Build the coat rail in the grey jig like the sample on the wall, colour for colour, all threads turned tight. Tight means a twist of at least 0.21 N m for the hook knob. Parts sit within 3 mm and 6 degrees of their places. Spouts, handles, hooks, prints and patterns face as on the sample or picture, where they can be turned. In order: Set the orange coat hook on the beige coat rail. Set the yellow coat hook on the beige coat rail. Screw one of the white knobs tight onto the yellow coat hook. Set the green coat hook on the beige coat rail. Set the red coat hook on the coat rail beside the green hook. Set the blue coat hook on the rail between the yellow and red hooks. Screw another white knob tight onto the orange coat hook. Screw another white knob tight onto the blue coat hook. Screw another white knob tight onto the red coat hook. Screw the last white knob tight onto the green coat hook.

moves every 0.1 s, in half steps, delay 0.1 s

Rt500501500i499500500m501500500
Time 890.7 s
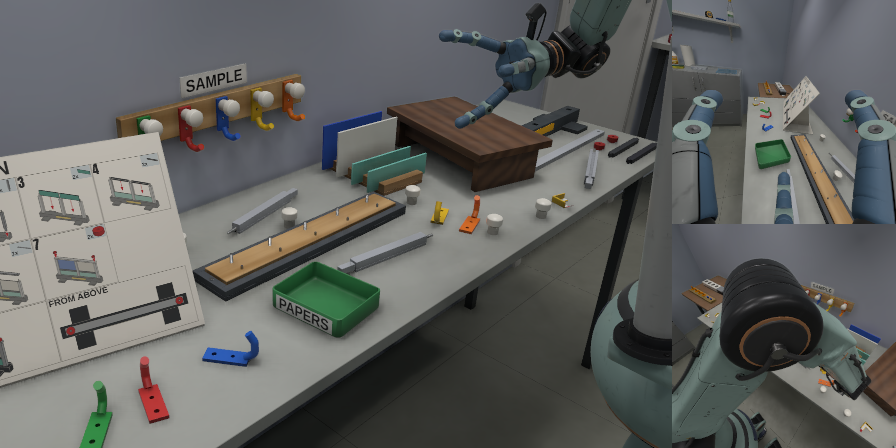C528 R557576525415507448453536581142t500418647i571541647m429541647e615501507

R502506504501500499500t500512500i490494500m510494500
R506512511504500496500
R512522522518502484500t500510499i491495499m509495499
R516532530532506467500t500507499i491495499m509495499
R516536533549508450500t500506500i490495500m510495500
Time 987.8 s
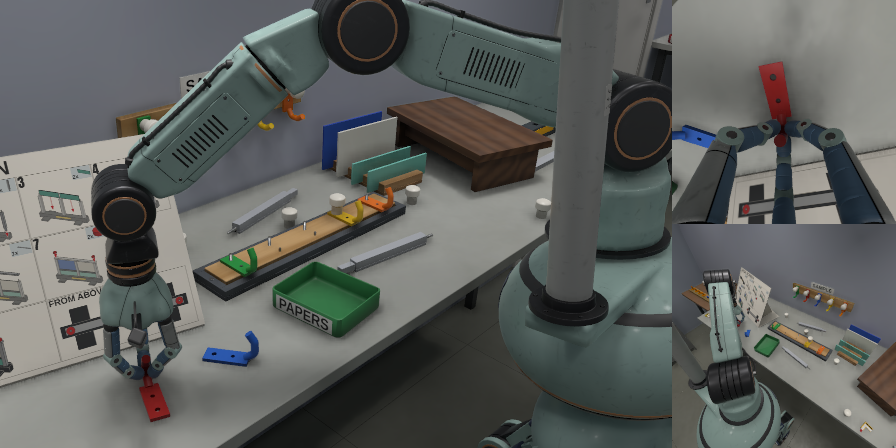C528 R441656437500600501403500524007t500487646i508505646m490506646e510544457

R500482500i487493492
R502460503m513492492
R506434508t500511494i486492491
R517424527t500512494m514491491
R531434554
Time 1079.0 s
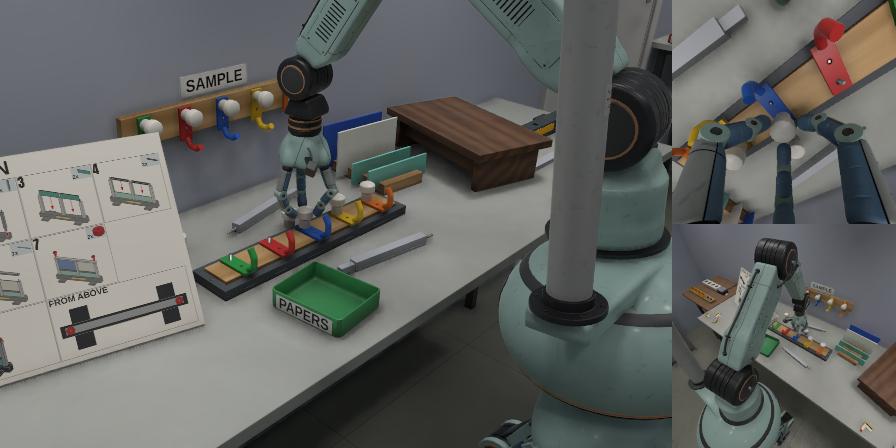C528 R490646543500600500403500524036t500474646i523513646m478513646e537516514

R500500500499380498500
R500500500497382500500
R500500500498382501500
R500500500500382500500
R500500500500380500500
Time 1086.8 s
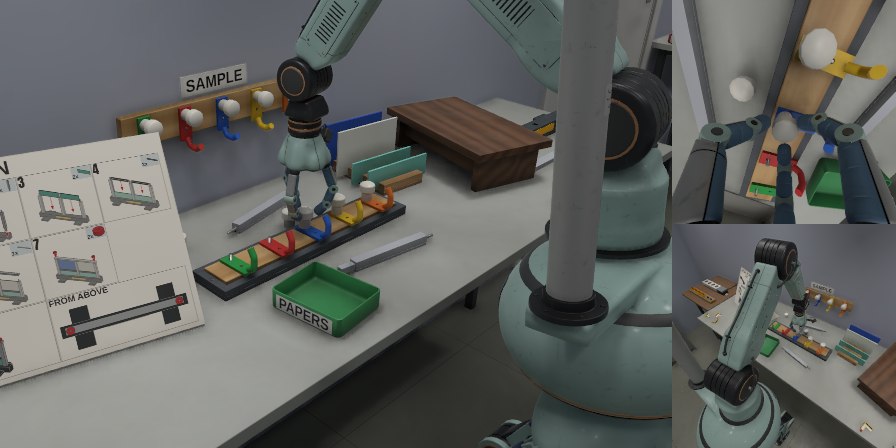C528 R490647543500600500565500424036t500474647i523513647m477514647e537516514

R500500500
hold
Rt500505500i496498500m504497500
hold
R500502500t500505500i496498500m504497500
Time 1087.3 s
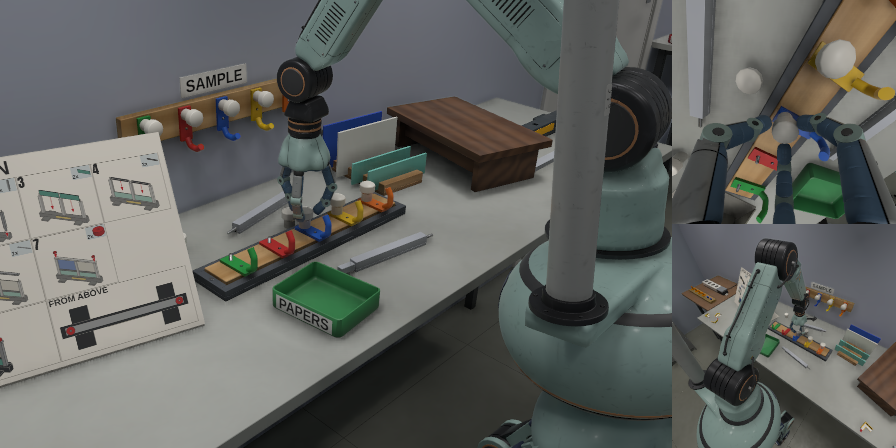C528 R490647543500600500574500432032t500477647i521512647m479512647e537516514

R500502500500504500500t500505500i501500500m504497500
R500502500500512500500t500501500i499499500m501499500
R500502500500536500500t500506497i490494496m508495496
R500502500500564500500t500510495i483491492m514492492
R500502500500592500500t500511495
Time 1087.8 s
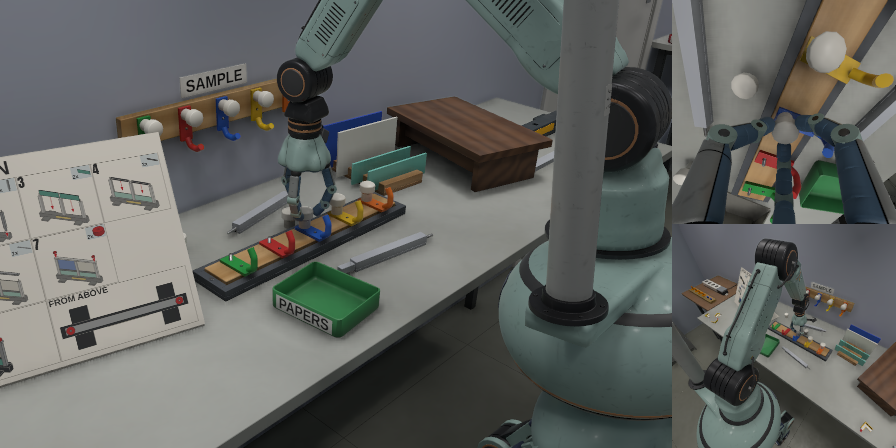C528 R490647543500600500559500419026t500480646i520511647m482510646e536516514

R500502500502610499500
R500500500502618499500t500512494i482491491m515492492
R500500500500620500500t500513494i481490490m517491491
R502500499500620500500t500515493i479490489m518490490
R499500498502622499500
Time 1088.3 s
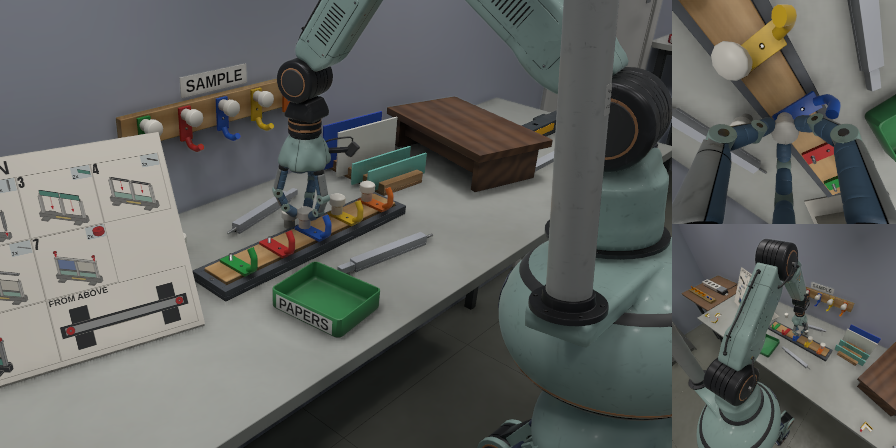C528 R490647544500600500460500408025t500480646i519510646m483510646e536516515

R499500498502620499500
R499500498500618500500
R499500498500620500500
R497500500502620499500
R496500498503622500500
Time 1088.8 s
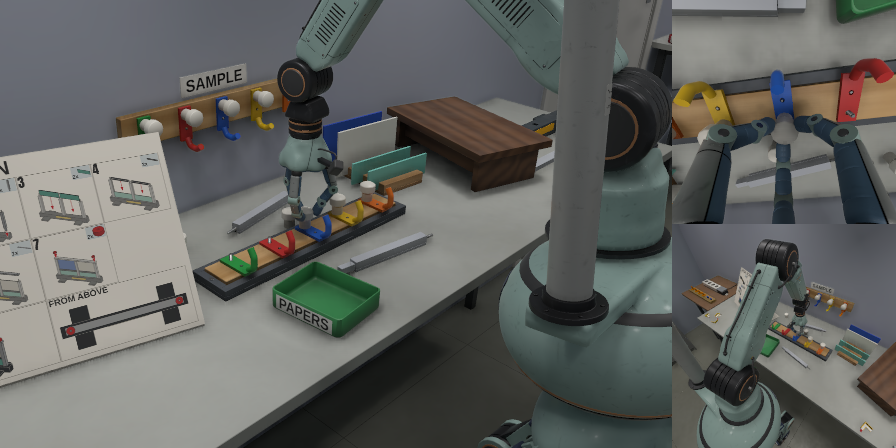C528 R491647544501600500400501496025t500480646i519510646m483509646e536517515

R496500498503620500500
R497500500501620502500
R497500500500618500500
R496500501500620500500m520492490
R496500501502622499500
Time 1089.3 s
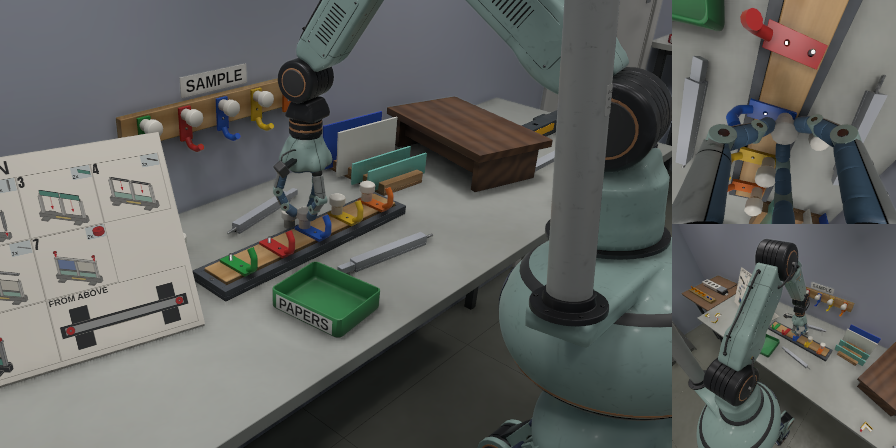C528 R491647543500600500443501582025t500480646i518511646m482509646e536517515

R496500501503620500500
R496502501503620500500
R497500502501622502500
R497500502500622500500
R497502502502620499500
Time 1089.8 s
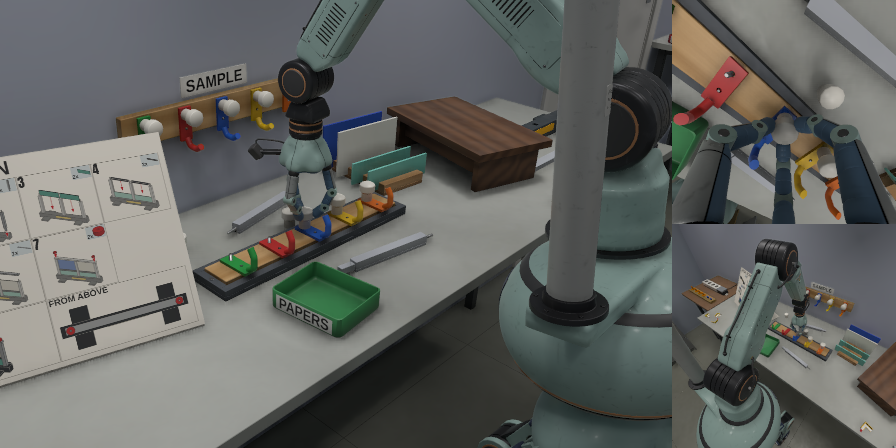C528 R491648543500600500559501581025t500481646i518511646m482509646e536516515

R498502501502612499500
R498500501503570500500
hold
R500500503500504500500
hold
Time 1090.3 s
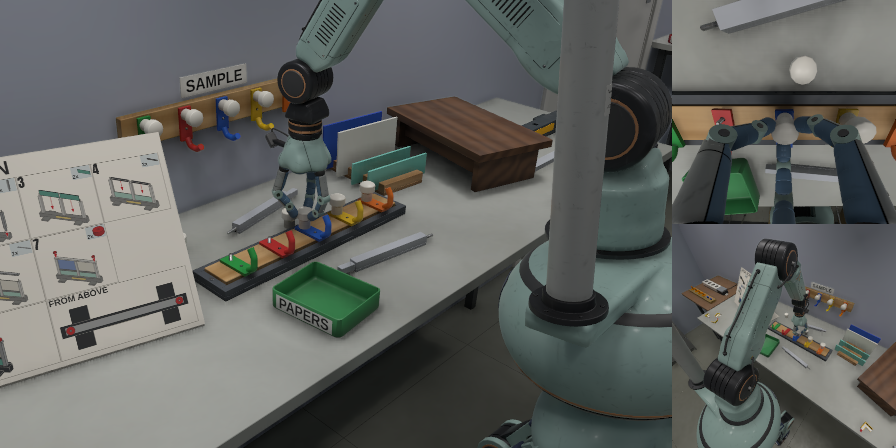C528 R490648543500600500596500529025t500481646i518511646m482510646e536516514

hold
R498500501500498500500t500511495i485491493m516494493
R498498501t500504498i495497498m506498498
R500498503500494500500t500499500i501500500m499500500
R500498503500484500500t500497500i502501500m497501500
R498496501500456500500t500496500i503502500m497502500
R500496500500428500500
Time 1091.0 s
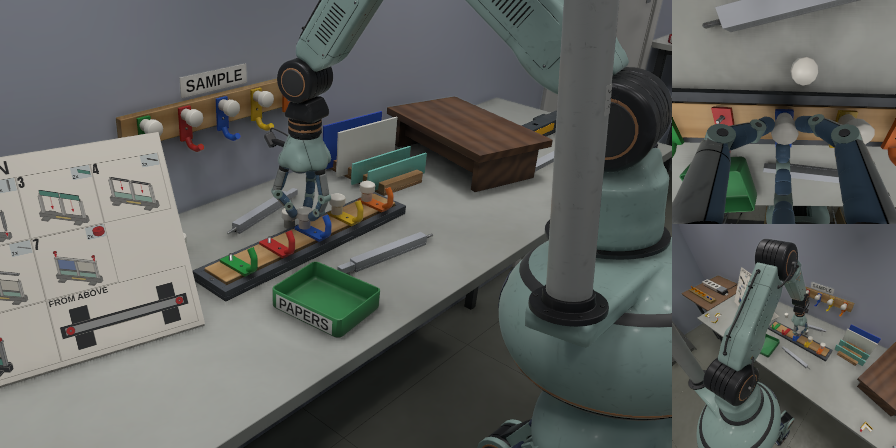C528 R490647543500600500594500533029t500479646i520512647m479510647e536516514

R500498500498404501500i501501500
R500500500498390501500t500499500
R500500500498384501500t500498500i501500500m499501500
R502500499500384500500
R500500500500384500500
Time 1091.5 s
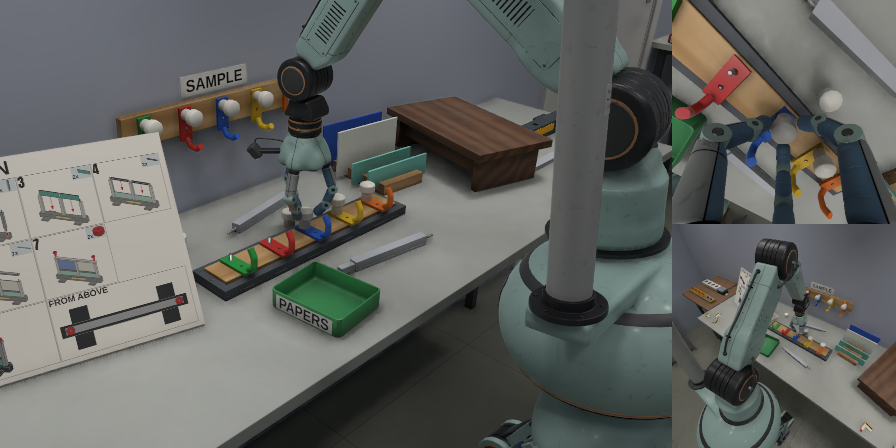C528 R490647543500600500533500594035t500475646i522513647m478512647e537516514

R500500500498382501500m500501500
R500500500497384500500
R500500500499384498500
R500500500500382500500
R500500500498384501500
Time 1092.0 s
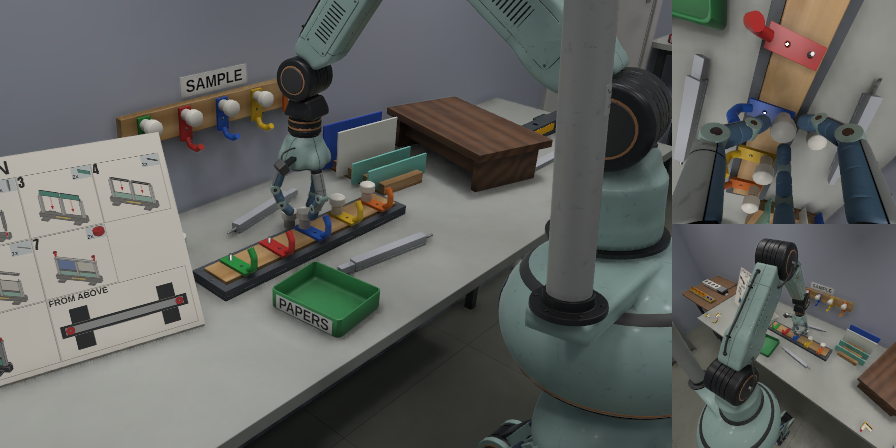C528 R490647543500600500432500573037t500474646i523513647m477513647e537516514

R500500500498382501500
R500500500500382500500
R500500500500382500500
R500500500498384501500
R500500500498382501500
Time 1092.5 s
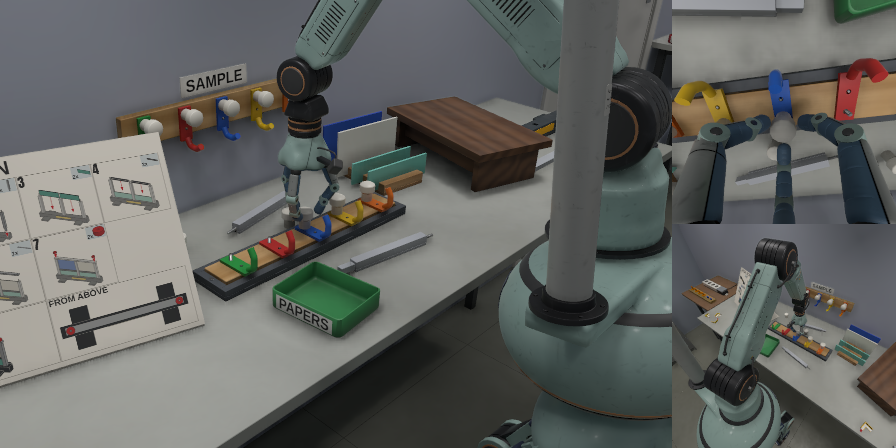C528 R490647543500600500404500474037t500474646i523513647m477513647e537516514

R500500500500384500500
R500500500500382500500
R500500500500382500500
R500500500500384500500
R500500500500384500500
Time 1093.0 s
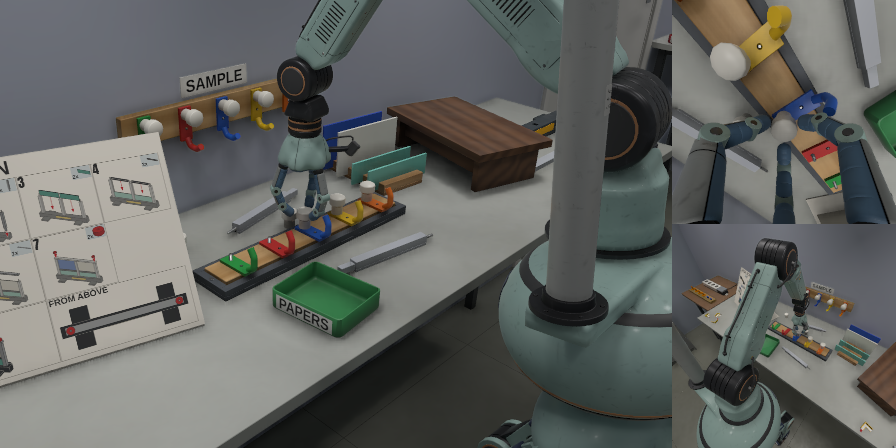C528 R490647543500600500480500402037t500474646i523513647m477513647e537516514

R500502500498382501500
R500504500497392500500
R500502500500432500500
R500500500500474500500
hold
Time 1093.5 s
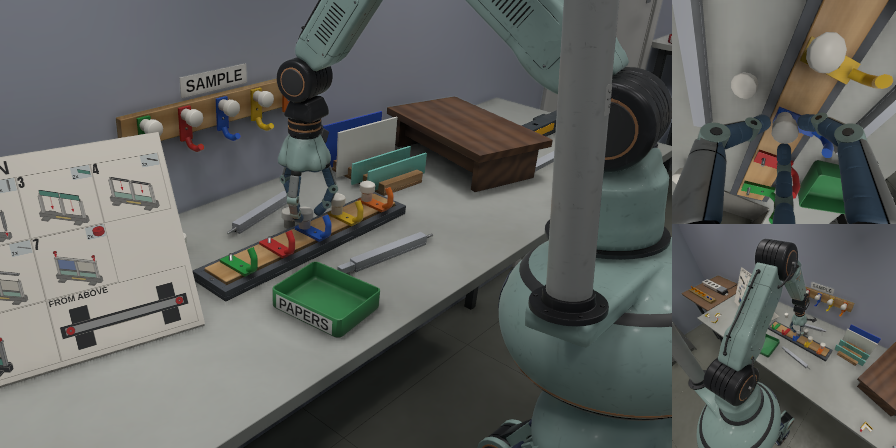C528 R490647543500600500567500426037t500474646i523513647m477513647e536516514

hold
R500502500t500504501i496497500m505497500
R500504500
R500502500500504500500t500505500i496497500m505497500
R500502500500512500500t500506500i499500500m505497500
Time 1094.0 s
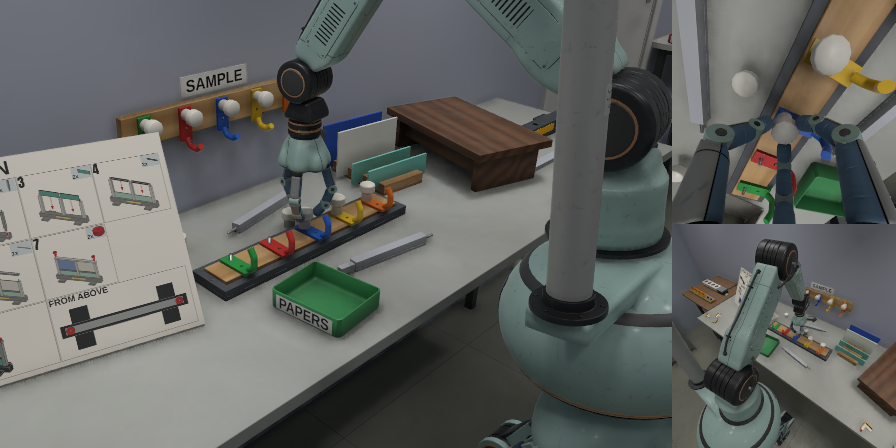C528 R490648543500600500568500427030t500477647i520512647m481511647e536516515

R500502500500536500500t500501499i498499499m501499499
R500502500502564499500t500507497i489494495m509494495
R500502500502592499500t500514493i480489490m517489490
R500500500502610499500t500517492i478488488m521487488
R500500500500618500500t500518491i476488486m522486486
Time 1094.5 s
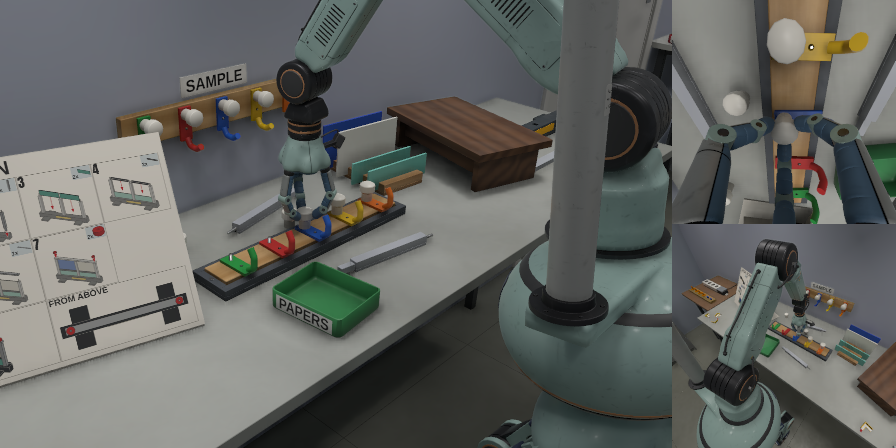C528 R490648543500600500519500402025t500479646i519510646m483510646e536517514

R500500500501620502500i477488487
R500500500502620499500m521487487
R500500500502618499500
R500500500502618499500
R499500498500620500500
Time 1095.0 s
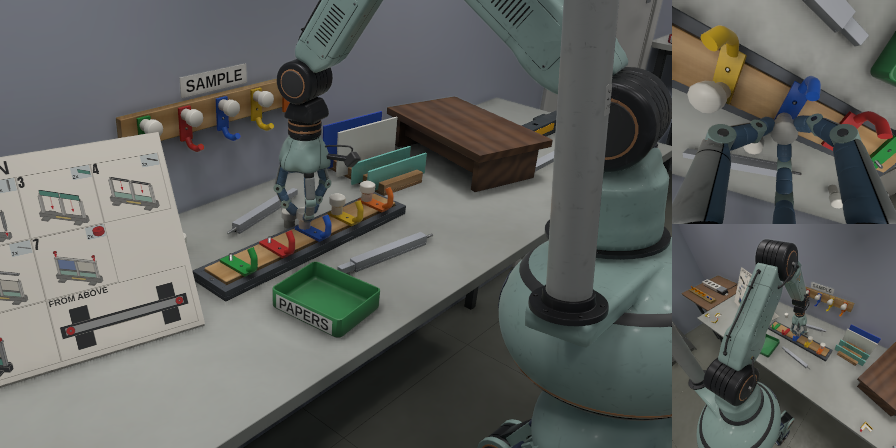C528 R491648543500600500421500439025t500480646i519510646m483510646e536517515

R499500498500620500500
R499500498502618499500
R499500498502618499500
R499500498500620500500
R497500500501618502500
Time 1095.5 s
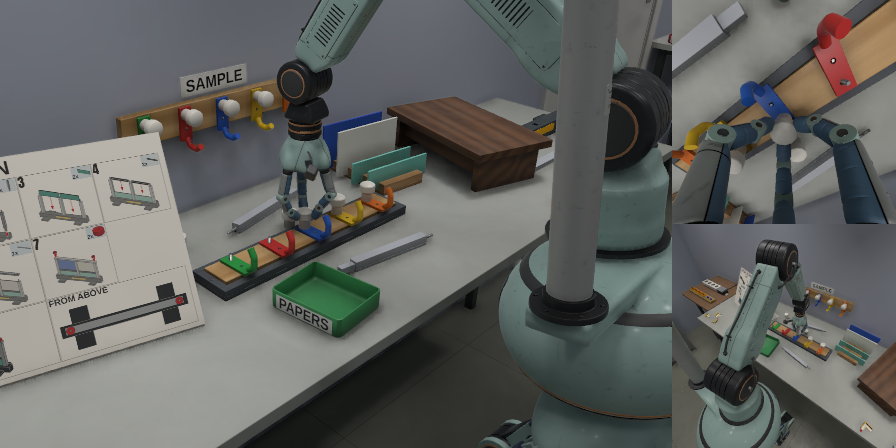C528 R491648543500600500410501544025t500479646i518510646m483510646e536517515

R497500500502620499500
R497500500502618499500
R497500500502618499500
R497500500501620502500
R497500500501616502500
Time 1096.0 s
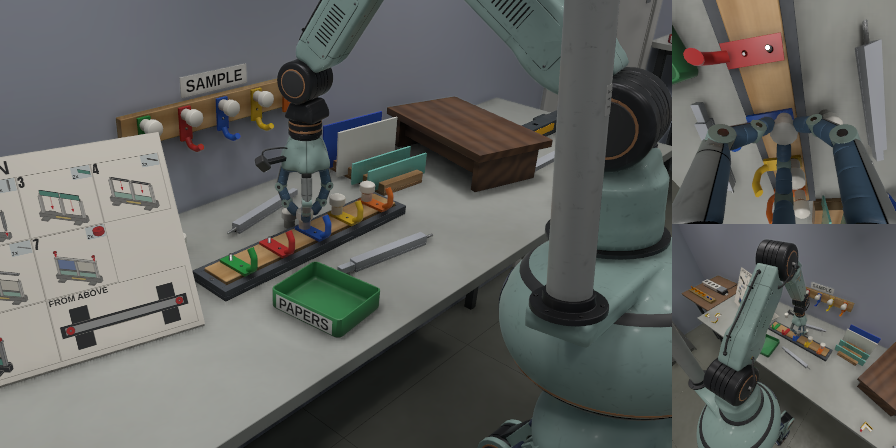C528 R491648543500600500501500600025t500480646i518510646m483510646e536517515

R497500500500600500500
R496500501502584499500
R496500501502568499500
R496500501500558500500i476491487m520484486
R497500502501550502500
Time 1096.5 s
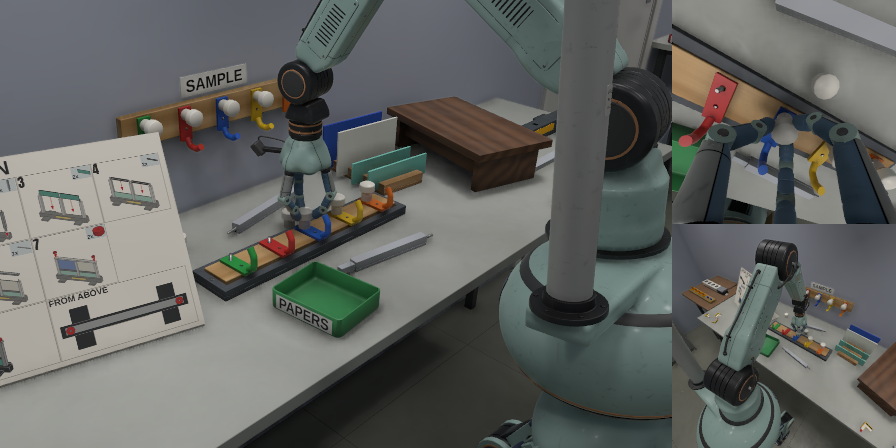C528 R491648543500600500573500568025t500480646i520508646m485513646e536517515

R497500502501540502500i474493487m518481487
R498500501500522500500
R498500501500508500500i473497487m517477486
hold
Ri473498487m516476486
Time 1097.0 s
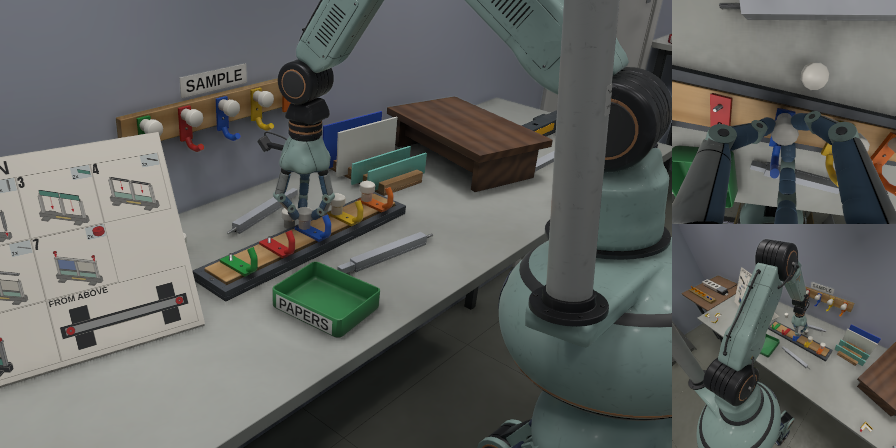C528 R491648543500600500587500550025t500481646i520506646m486515646e536517515

Rt500513494i480495491m515484490
R498498501t500504499i493499498m504494498
Rt500499500i501500500m499501500
R498498501t500497500i503502500m498501500
R498496501t500495500i504503500m496502500
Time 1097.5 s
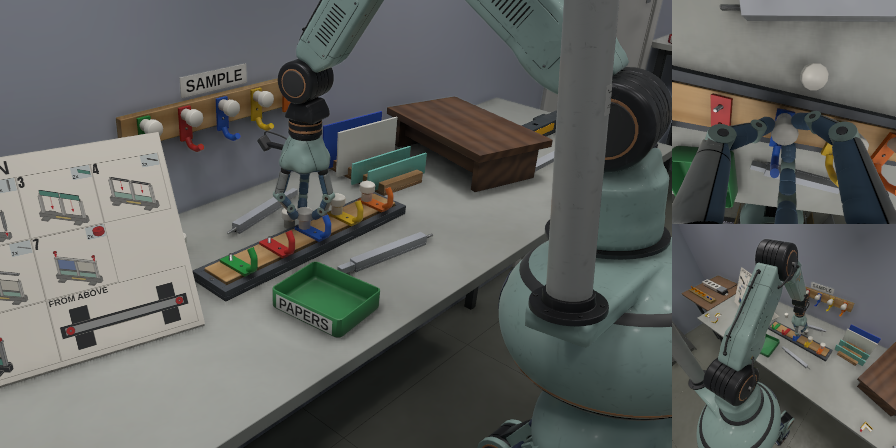C528 R490648543500600500587500549028t500479646i521506646m484516647e536517515

R500490500t500493500i505506500m492500499
R500478500i503506500m492499499
R499460506i501505500m495498500
R495448513500496500500
R486460529500478500500
